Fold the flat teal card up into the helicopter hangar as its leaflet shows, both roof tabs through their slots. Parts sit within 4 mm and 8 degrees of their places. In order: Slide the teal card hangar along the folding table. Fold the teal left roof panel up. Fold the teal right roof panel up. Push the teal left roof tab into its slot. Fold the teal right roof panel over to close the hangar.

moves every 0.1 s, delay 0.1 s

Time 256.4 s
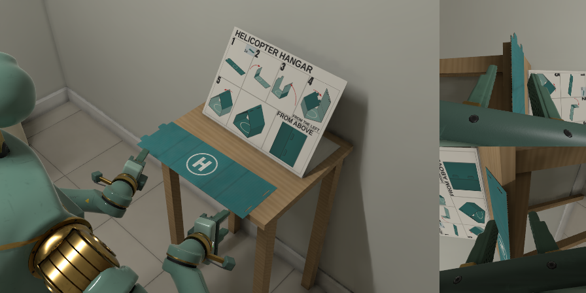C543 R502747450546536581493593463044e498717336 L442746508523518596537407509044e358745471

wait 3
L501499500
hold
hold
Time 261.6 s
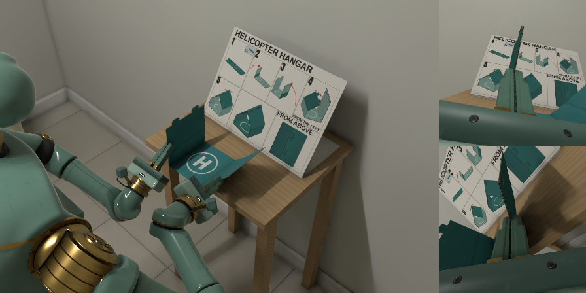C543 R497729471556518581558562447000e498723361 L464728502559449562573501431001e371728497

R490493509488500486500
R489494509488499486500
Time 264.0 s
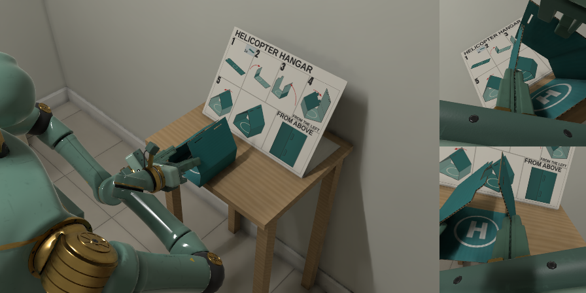C543 R483726485574520565565455439000e489723394 L467730499584463539553568450000e369712511

hold
hold
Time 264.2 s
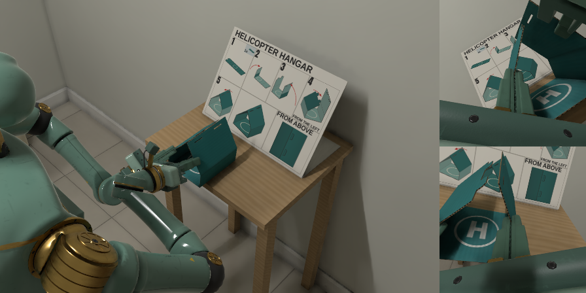C543 R483726485574520565566455439000e489723394 L467730499584463539553568450000e369712511

R499502501500500500500 L500501501500499501500
R498503502498500499500 L499502501501499502500
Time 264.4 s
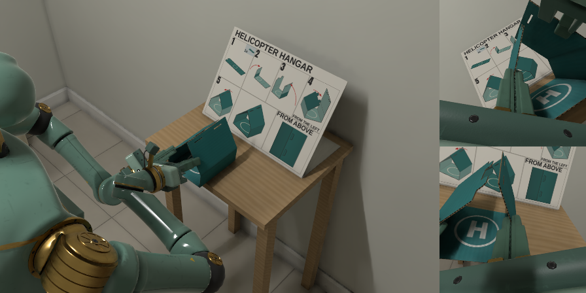C543 R483726485573520565566455439000e489723394 L467730499584463539553568450000e369712511

R497503503496500497500 L499502502503499503500
R496504504495500495500 L499502501504499504500
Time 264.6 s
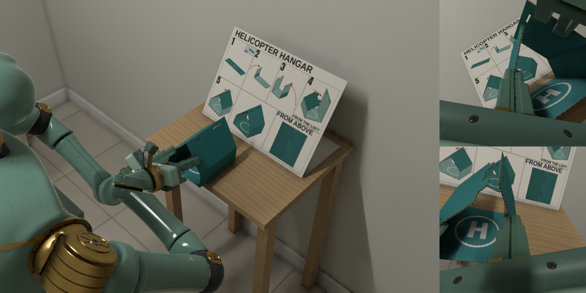C543 R482726485574519564565453440000e488723395 L467730499585464539552570451000e369711512

R496504504494500495500 L499501501503499504500
R497504503494500495500 L499501501502500503500
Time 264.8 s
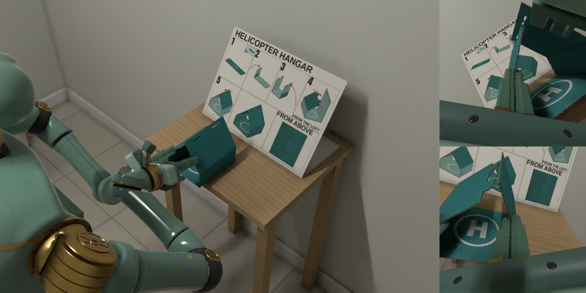C543 R481726486575518564562447442000e487723397 L466731499586465538550573454000e369710512

R498504502496500496500
R499503501497500498500
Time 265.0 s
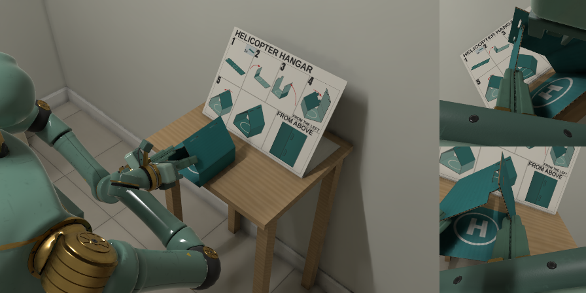C543 R481726487576518563560443444000e487723398 L466731500586466537549574455000e368710513

R500503500498500500500 L500500500499499500500
R500503500 L500500500498499499500
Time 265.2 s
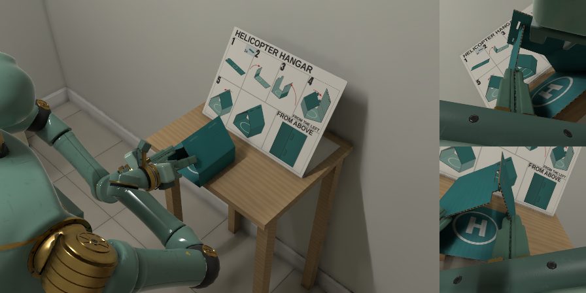C543 R480727487576517562558440445000e487723398 L466731500586466537549575455000e368710513

L500500500498500498500
L500500500497500498500
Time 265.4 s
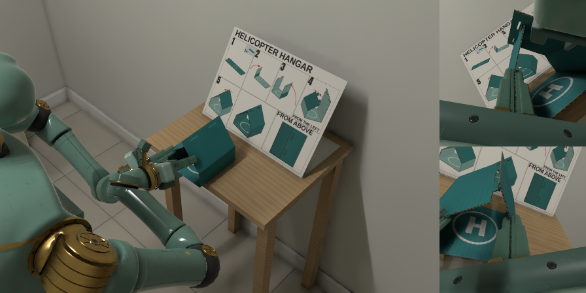C543 R480727487576517562558440445000e487723398 L466731500586466538549574454000e368710513

R500503500499500500500 L500500500497500498500
L500500500497500498500
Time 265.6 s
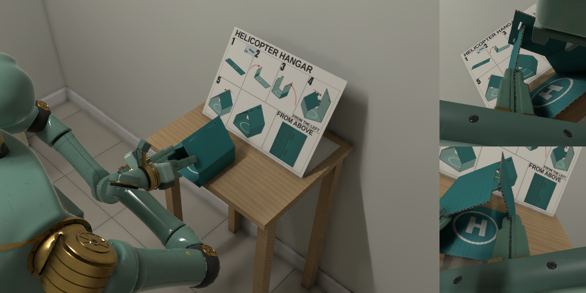C543 R480727487576517562558440445000e487723398 L466731500586465538551572453000e368711512

L500500500497500497500
R500503500499500501500
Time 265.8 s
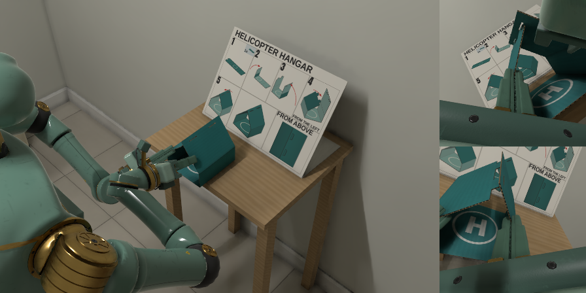C543 R480727487576517563558439446000e487723399 L466731500585465539551571452000e368711512

L500500501498499499500
R501503500498500500500
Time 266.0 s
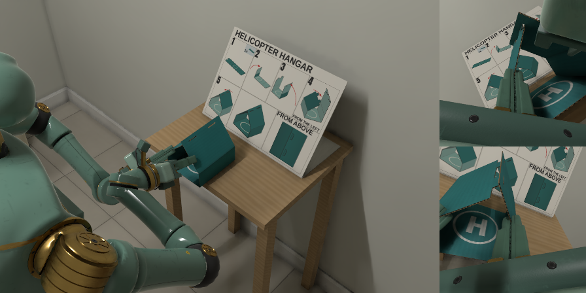C543 R480727487576517563558439446000e487723399 L466731500585464539552570451000e368711512

R500503500497500499500 L500500500500500501500
R500504500497500498500 L501501500501500502500
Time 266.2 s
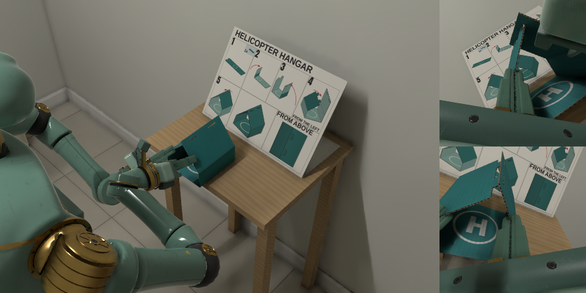C543 R480727487576517563558438447000e487723399 L466730500584464539553569451001e368712512

R500504500496501497500 L500501500501500501500
R499504500495501496500 L500501500501499501500
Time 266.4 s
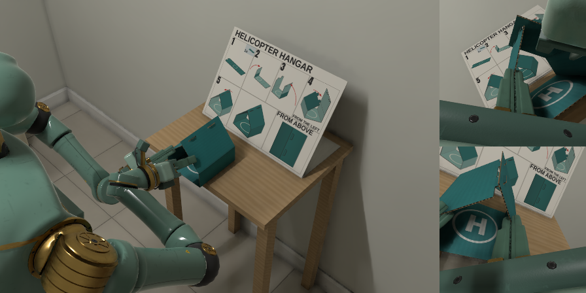C543 R480727488577517562556436448000e486722399 L466731500585464539552571452000e368711512

R499504501496500496500
R499503500497500498500
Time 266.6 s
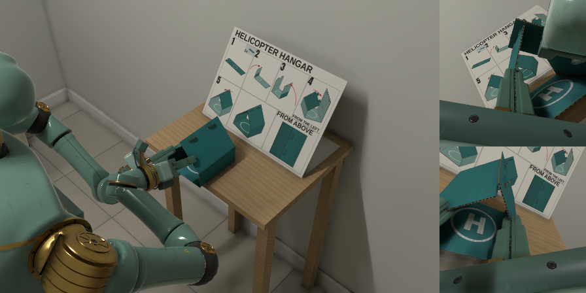C543 R480727488578516561553432450000e486722400 L466731500585465539551571452000e368711512

R500503500498500499500
hold
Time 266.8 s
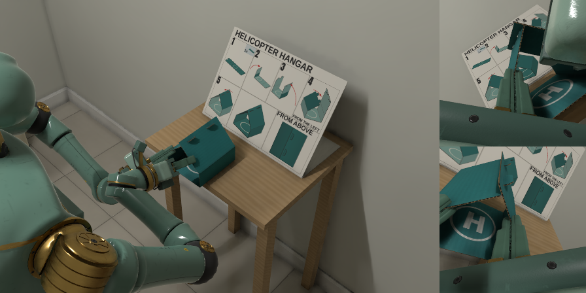C543 R480728488578515561552429451000e486722400 L466731500585464539551571453000e368711512

hold
R503501502e503496502 L503499503
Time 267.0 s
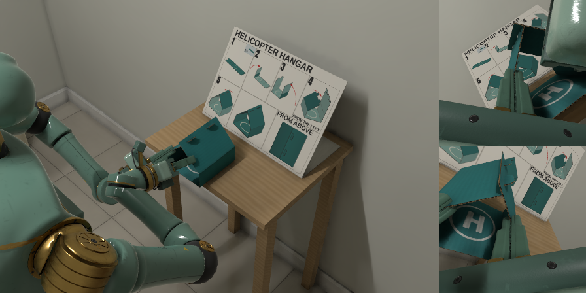C543 R480728488578515561551429452000e486722401 L466731500585464539551571453000e368711512

R505499505 L505498506
R509499509 L509497510
